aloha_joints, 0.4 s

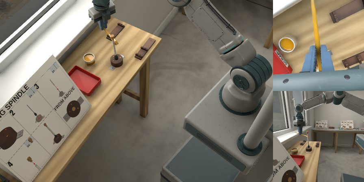R joints 4 58 27 59 -26 65 -147, 733 97 160, 6 -1 -100, -20 -98 -1, 9. Torso joints 517. Base. Camera -137 807 1276, 38 -41 -83, -74 -68 -1
[0.068, 1.004, 0.463, 1.034, -0.446, 1.136, -2.567, 0.08, 0.517, 0.000, 0.000, 0.000]

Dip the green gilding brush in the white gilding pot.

[0.067, 1.019, 0.458, 1.042, -0.451, 1.111, -2.562, 0.00, 0.517, 0.000, 0.000, 0.000]
